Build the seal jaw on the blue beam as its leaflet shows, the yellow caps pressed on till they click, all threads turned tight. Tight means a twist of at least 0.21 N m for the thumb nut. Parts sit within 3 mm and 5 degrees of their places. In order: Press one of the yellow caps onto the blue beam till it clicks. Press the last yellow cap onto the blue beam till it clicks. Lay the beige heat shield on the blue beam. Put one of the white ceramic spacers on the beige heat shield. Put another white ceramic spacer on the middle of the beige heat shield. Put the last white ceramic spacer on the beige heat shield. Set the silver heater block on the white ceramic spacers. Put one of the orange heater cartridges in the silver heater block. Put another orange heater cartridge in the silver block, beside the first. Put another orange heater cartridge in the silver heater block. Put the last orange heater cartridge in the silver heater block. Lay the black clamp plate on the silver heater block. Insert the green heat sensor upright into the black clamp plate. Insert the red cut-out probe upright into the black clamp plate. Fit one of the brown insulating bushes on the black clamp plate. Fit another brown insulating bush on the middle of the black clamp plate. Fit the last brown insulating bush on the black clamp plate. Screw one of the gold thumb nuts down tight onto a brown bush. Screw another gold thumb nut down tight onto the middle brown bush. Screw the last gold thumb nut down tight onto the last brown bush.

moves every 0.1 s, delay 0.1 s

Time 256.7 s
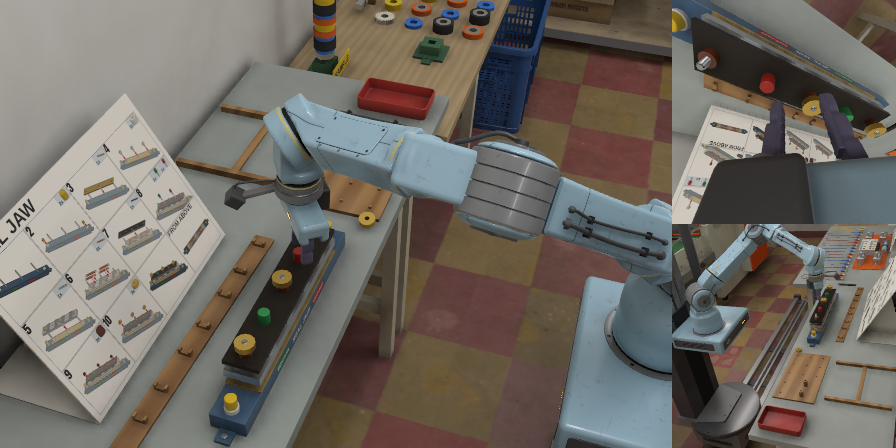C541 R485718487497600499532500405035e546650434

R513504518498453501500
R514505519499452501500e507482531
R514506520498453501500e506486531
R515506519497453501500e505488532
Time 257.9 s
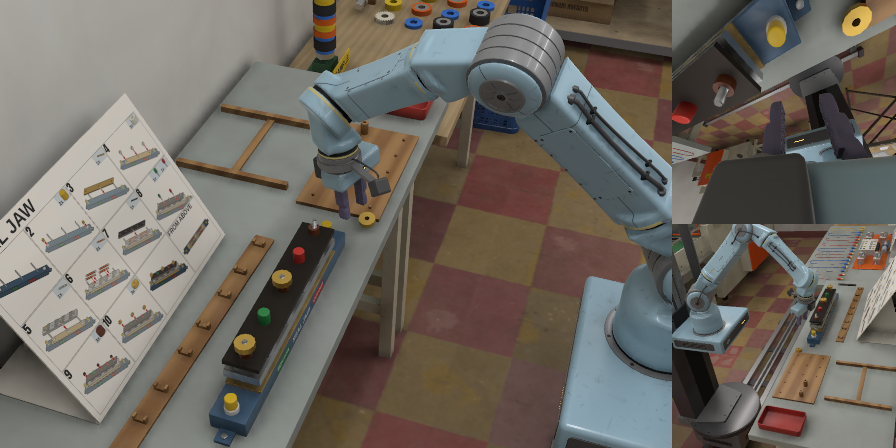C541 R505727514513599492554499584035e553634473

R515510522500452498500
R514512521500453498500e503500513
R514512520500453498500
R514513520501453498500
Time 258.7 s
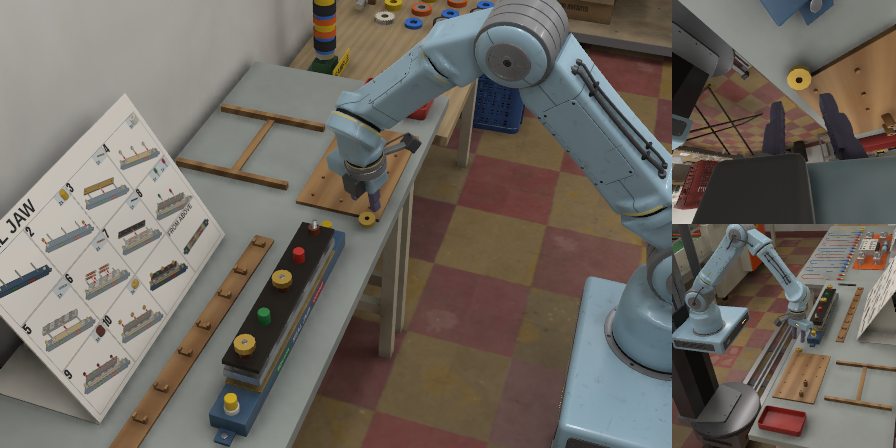C541 R516738531515598515429500571035e557633488

R504514508501472500500
R501509504501484500500
R501503501
hold
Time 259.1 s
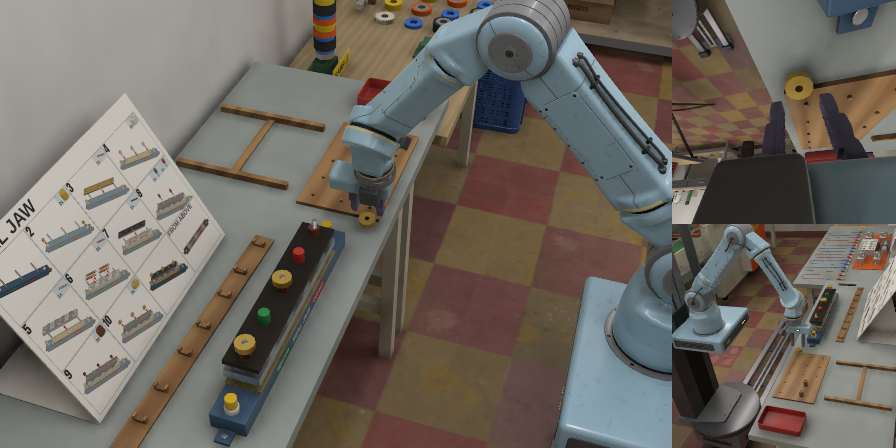C541 R518744535508597521406500533035e559633493

hold
R500503500
R500508500
R500511500
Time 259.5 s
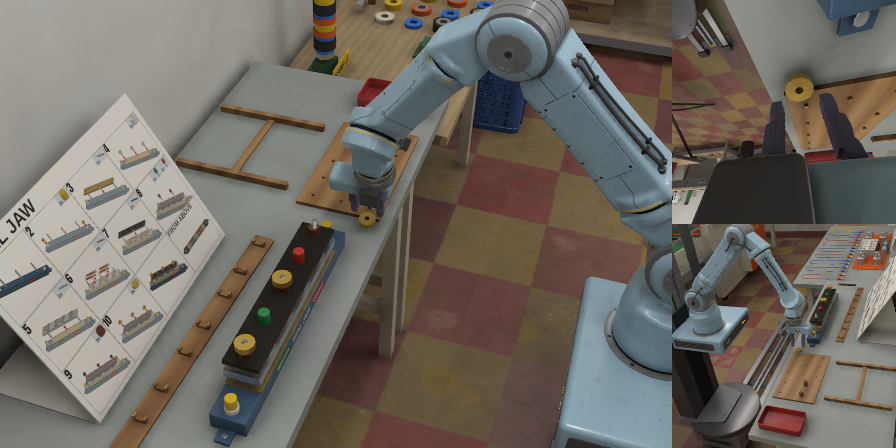C541 R518745535508597521406500533035e558633493

R500512500
R500511500
R499509500
R499505500
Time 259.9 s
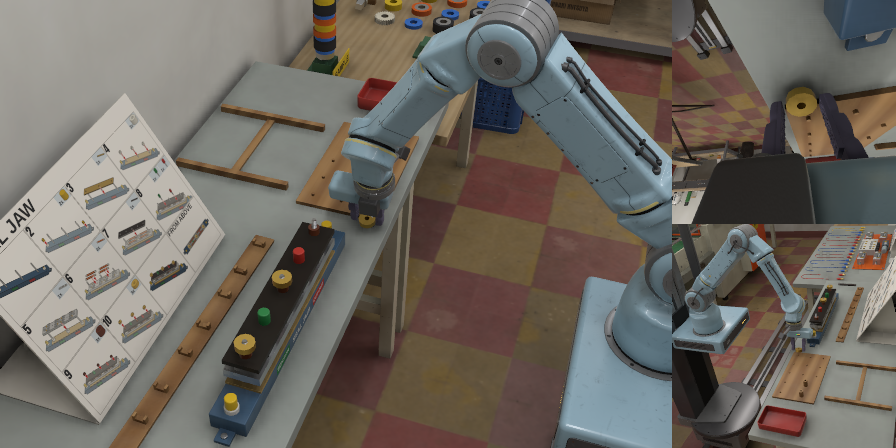C541 R518750535508597521406500534035e556636494

R498502500500500500483
hold
hold
hold
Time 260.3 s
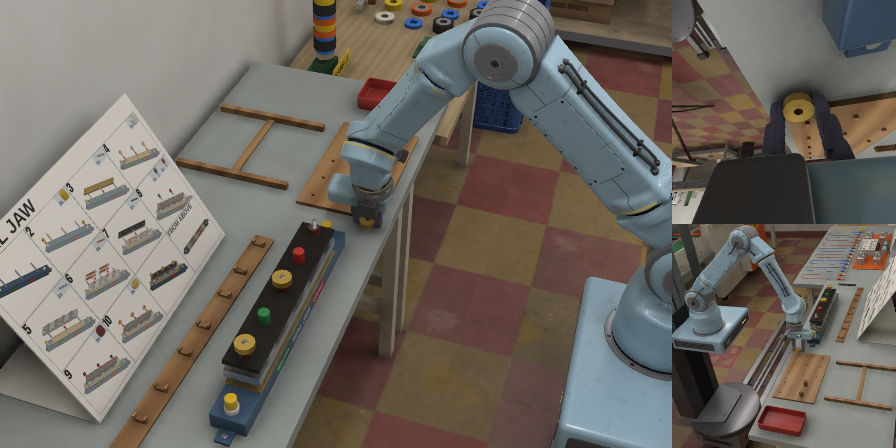C541 R517751535508597521406500534027e555637494

R500499500
R500493500
R498484498499498501500
R492472493498492501500
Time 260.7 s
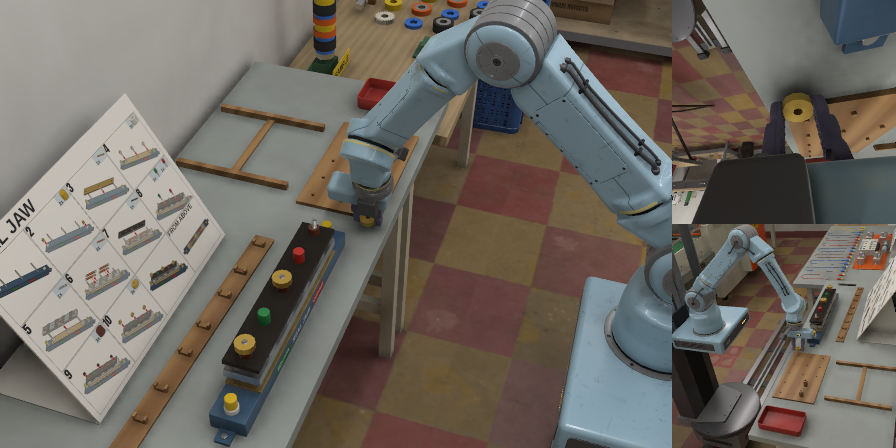C541 R517749535508597521406500533027e555636494

R486464487496486501500
R480460479494481501500e520482495
R477461474493478501500
R474464471493477500500
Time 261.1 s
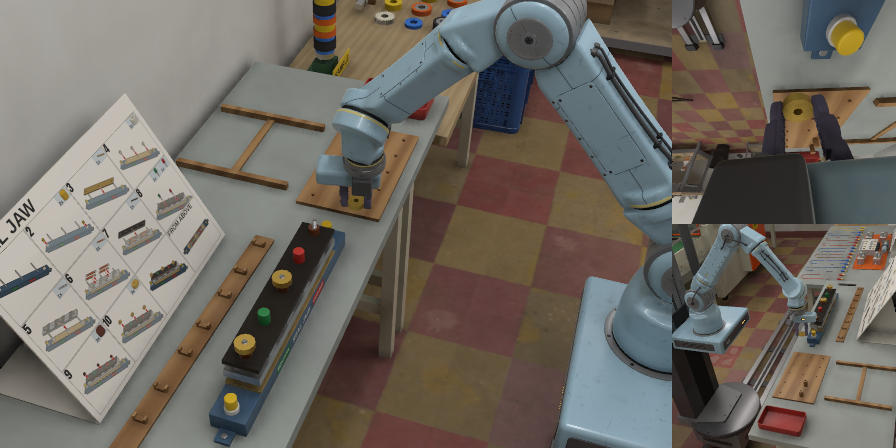C541 R510733528502599515401500510027e563629492

R473467472493477499500
R473473472493478499500
R476481474494479499500
R481493479495482499500
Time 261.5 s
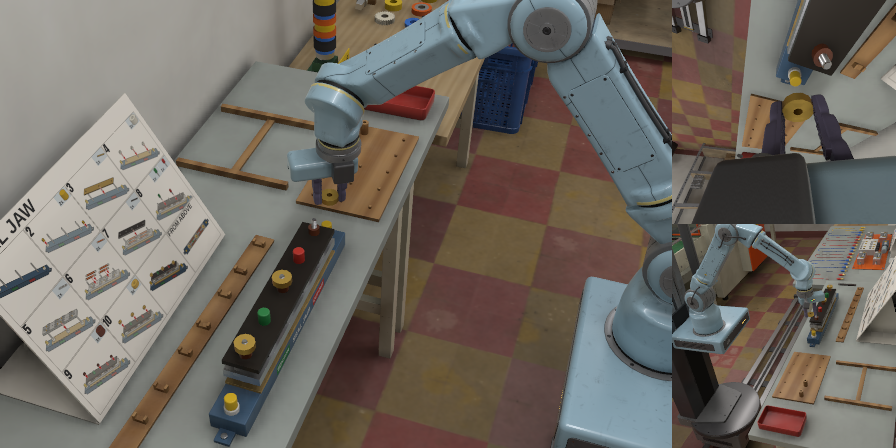C541 R500721516499600507402501480027e567626492

R486503484495485498500
R493509492497491499500
R497510497499496500500
R500506499
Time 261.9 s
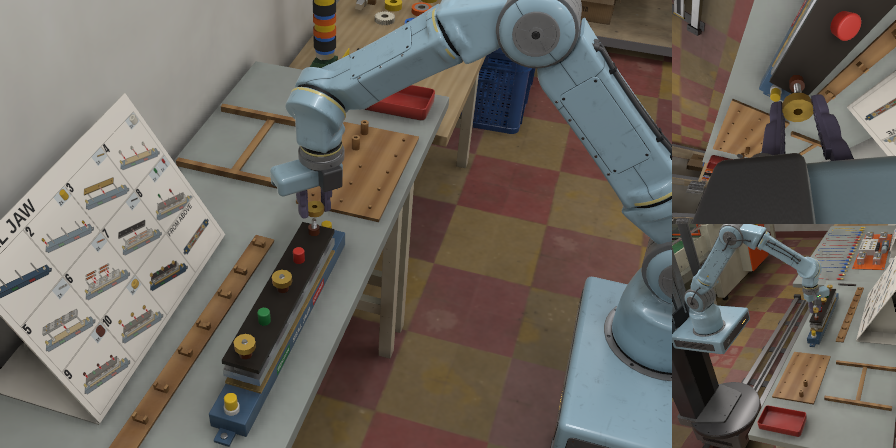C541 R494721509500600500409500458027e564629493

hold
R500500500
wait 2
R500501500
R500502499
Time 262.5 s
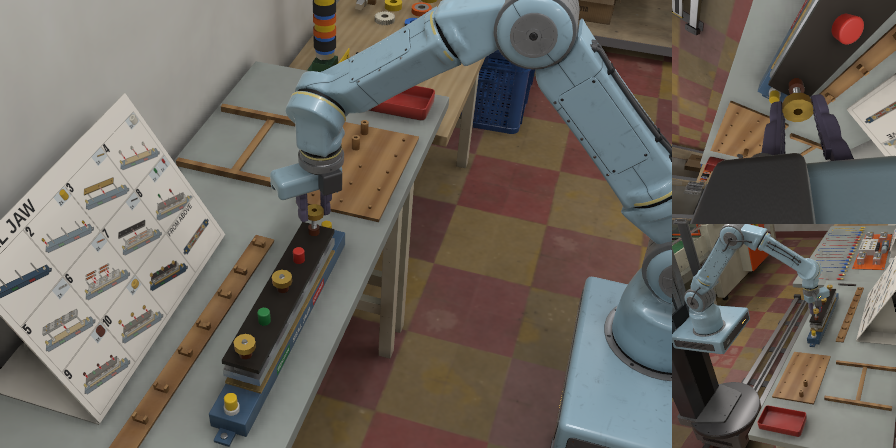C541 R494722509500600500409500458027e563630494

R499503499
R499504500
R500506500
R500507500
